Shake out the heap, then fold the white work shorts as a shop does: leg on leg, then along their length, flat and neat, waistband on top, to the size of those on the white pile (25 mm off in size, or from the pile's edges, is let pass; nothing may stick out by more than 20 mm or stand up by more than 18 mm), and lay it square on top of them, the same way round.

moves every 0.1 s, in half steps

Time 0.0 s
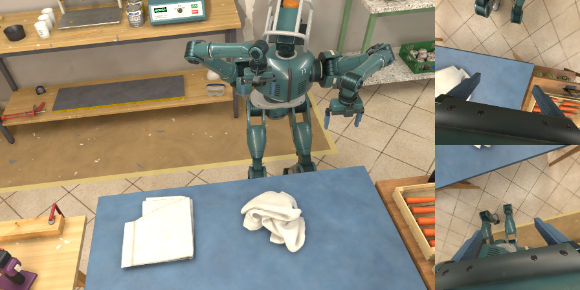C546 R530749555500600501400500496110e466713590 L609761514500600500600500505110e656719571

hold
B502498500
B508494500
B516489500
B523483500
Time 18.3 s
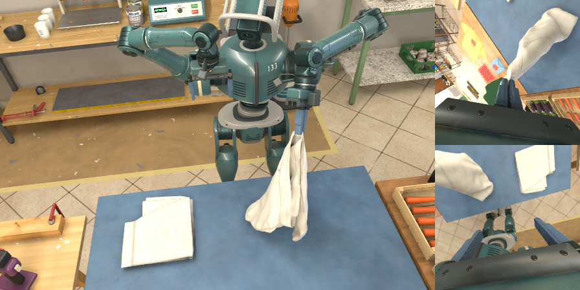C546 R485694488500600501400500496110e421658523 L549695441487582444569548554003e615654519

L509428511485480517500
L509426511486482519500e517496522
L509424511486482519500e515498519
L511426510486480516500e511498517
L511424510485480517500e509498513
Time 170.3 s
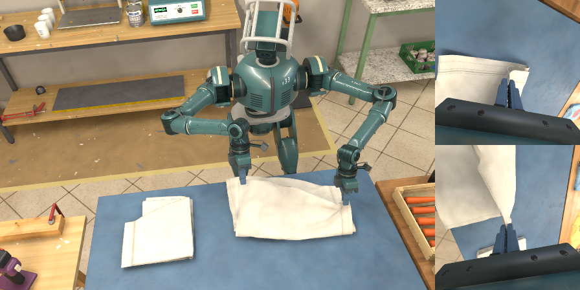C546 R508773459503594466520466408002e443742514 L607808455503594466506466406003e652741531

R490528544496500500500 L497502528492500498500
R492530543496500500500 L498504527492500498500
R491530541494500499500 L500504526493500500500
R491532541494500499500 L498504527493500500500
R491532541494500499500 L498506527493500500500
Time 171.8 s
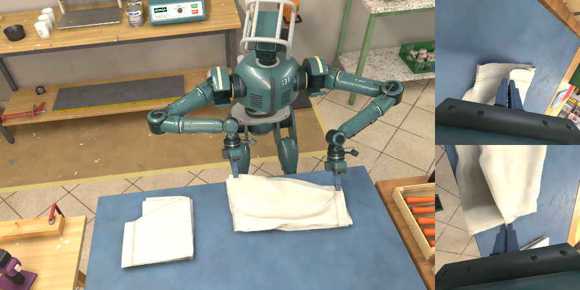C546 R502803490505587451519451415002e425755530 L606813476505583444505444417003e664745543

R497548521493500500500 L499514520490500499500e511536514
R496548519493500500500e498514508 L497516518492500498500e510544515
R498546515493500500500e495528510 L498516515492500498500e511546514
R499538510492500498500e497530509 L499512513493500500500e506540517
R497534507 L499512510494500499500e507536515
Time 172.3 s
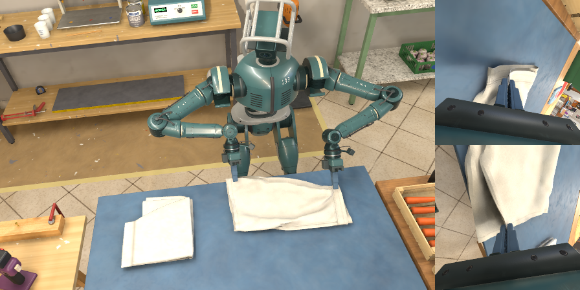C546 R502815495505583445519445419002e424762532 L605817480506578438504437422003e667756548

R498522504497500499500 L500506507496500500500e505520511
R499514503497500499500 L499506506e503514508
hold
L500500500499500498500
hold
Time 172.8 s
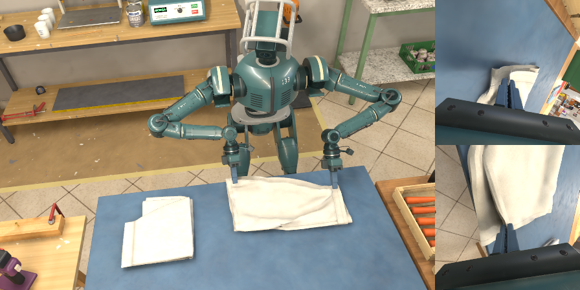C546 R501819496506582443518443420002e424763533 L605818481506577436504436423003e667760549

L500500500
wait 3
R498500501501500502500 L501500502
R498502504504498502500 L500502504503502501500e500506504
R497502507506498501500 L500502504504502500500e502512506
R497502509506498501500 L502500506506502498500e500510504
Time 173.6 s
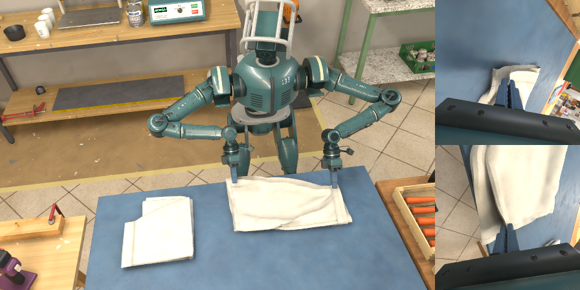C546 R501819496505583445520445419002e423763533 L605818482506578437503437422003e667761550

R497502509507496503500 L500502507506502498500
R497504509508496505500 L500502507506504498500
R497504507509498503500 L500502507506504498500
R497504507508498502500 L502500506506502498500
R495502508508496502500 L502500506505502497500
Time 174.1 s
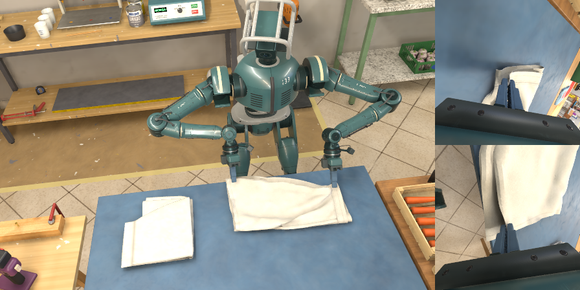C546 R500820499505587452523452415002e423762534 L605819484505581442500442419003e668761550

R495502508507496503500 L500502504503504498500
R497502507507498503500 L499502506504502500500
R499502506 L500502504504502500500
R499502503503500501500
L501500502
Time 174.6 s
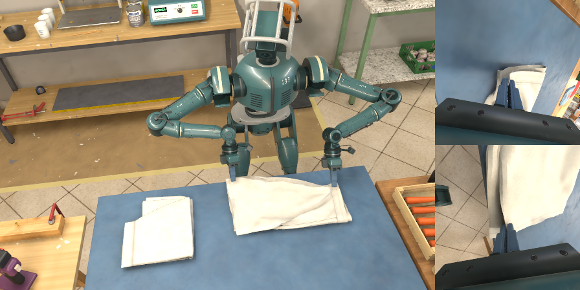C546 R499820500504590456525457414002e423761534 L605819485505583444498444417003e668760550

hold
hold
R500500500500498500513 L500500500500500500512
hold
R500500500500500500500
